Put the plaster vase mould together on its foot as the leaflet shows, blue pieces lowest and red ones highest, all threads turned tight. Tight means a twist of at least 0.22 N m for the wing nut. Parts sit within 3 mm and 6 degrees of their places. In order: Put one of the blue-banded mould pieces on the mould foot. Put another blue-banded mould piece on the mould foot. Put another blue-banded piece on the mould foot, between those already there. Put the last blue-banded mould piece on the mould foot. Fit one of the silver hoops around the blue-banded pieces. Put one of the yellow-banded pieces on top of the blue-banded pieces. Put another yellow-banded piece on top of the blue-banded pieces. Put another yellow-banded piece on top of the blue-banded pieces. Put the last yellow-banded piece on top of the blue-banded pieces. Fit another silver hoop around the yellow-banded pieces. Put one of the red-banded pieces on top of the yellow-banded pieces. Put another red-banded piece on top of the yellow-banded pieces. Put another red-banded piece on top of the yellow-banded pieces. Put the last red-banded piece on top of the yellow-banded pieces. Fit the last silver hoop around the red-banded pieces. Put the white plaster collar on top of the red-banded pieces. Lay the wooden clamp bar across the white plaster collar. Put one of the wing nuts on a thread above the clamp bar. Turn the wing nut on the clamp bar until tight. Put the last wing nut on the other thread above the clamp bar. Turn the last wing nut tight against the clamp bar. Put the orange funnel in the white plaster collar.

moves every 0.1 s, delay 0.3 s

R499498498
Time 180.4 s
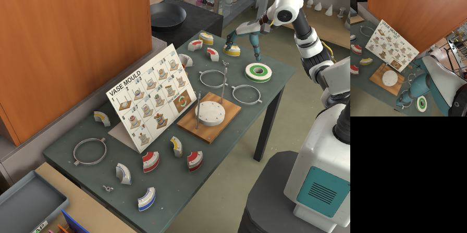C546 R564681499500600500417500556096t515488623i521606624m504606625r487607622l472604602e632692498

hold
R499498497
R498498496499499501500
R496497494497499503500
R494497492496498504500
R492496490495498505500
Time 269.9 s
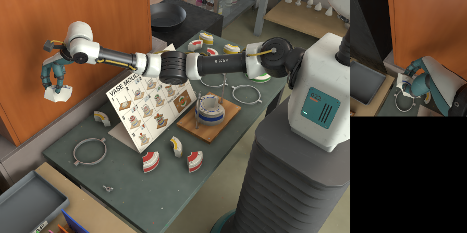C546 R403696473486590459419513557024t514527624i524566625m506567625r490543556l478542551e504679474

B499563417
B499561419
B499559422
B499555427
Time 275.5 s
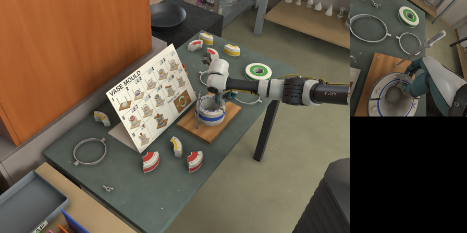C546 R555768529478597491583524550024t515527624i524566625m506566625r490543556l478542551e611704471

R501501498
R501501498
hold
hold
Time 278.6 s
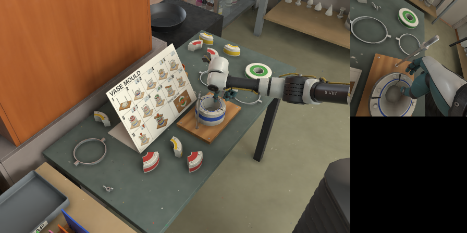C546 R555763529478597491583524550050t515515625i523580626m506579625r490540566l479539560e612702473

R481471470503475500500
R479474474502469501500
R480477480501468501500
R481476481501468501500
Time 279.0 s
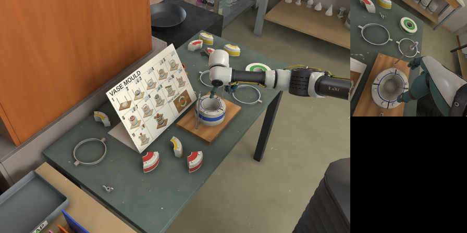C546 R551749521479597491573522565088t515495625i523598625m506598625r490540566l479539560e619697480

R483472478500469500500
R484464477501473499500
R484458479502477498500
R482450485503479499500
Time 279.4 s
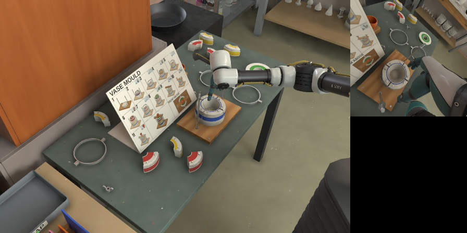C546 R544741513483598486543520588088t515495625i523598625m506598625r490540566l479539560e622695482

R480445490503479499500
R483451495503483499500
R487464496502488500500
R493480498501493500500
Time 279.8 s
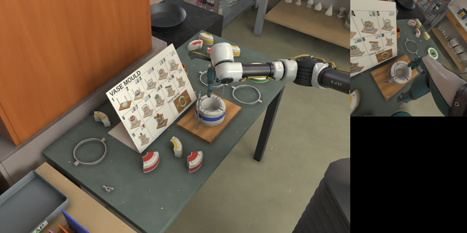C546 R537723505491598484508517598088t515495625i523598625m506598625r490540566l479539560e618689484

hold
hold
hold
hold
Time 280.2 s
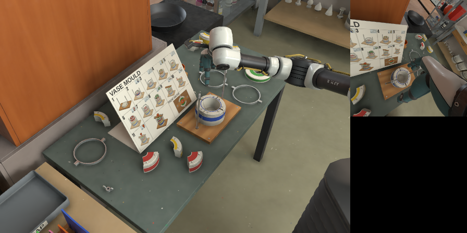C546 R532711505494599485493514599088t515495625i523598625m506598625r490540566l479539560e613689481

hold
hold
R500499499
hold
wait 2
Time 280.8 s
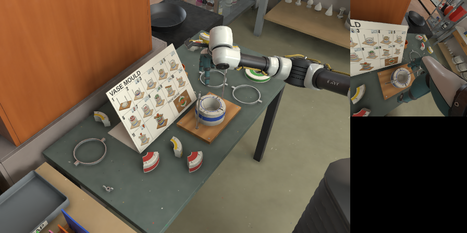C546 R532711505494599485492515599088t515495625i523598625m506598625r490540566l479539560e613690481

hold
B499499500
B498497501
B496495502
B495492502
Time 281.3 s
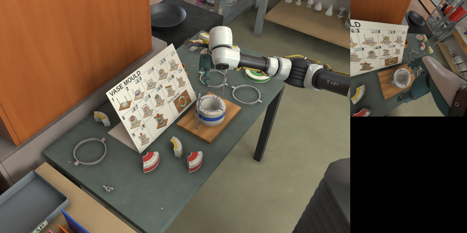C546 R532711505494599485493514599088t515495625i523598625m506598625r490540566l479539560e613690481

B493490502
R501498500 B492488503
B490486504
B489484505
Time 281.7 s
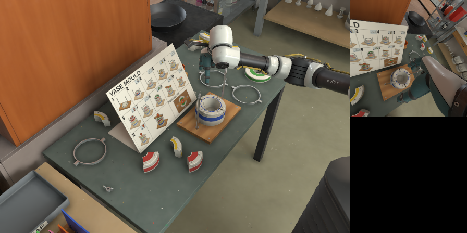C546 R533711507494599485492514599088t515495625i523598625m506598625r490540566l479539560e613690484

B487482505
B486480506
B485478506
B484476507
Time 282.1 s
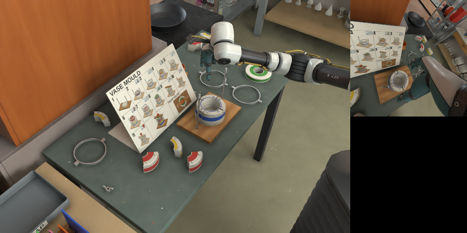C546 R534711512494599485491515599088t515495625i523598625m506598625r490540566l479539560e615690489

B482474507
B481473508
B481472508
B480470509
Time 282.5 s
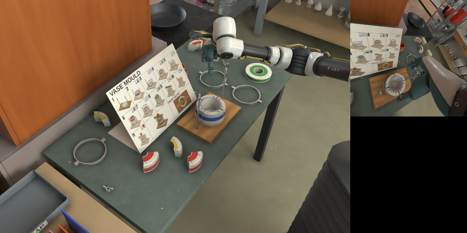C546 R536711521495599485489514598088t515495625i523598625m506598625r490540566l479539560e618690501

B479469509
B477467509
B477466509
B476465510
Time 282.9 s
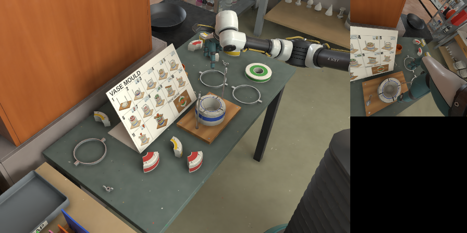C546 R539711532495599485486514598088t515495625i523598625m506598625r490540566l479539560e621690513

B476465510
B475464510
B475464510
B474463511
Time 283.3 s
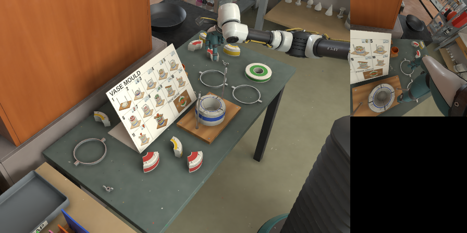C546 R542711544496599485484515598088t515495625i523598625m506598625r490540566l479539560e625690528

B474462511
B475463511
B475463511
B474462511
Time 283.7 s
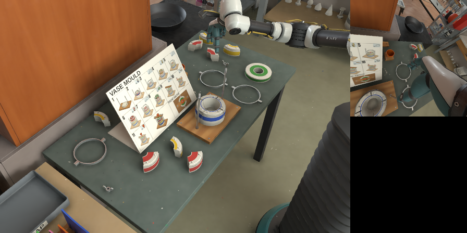C546 R545711556496599485481514597088t515495625i523598625m506598625r490540566l479539560e627690540

B474462510
B474463510
B475464510
B475464510
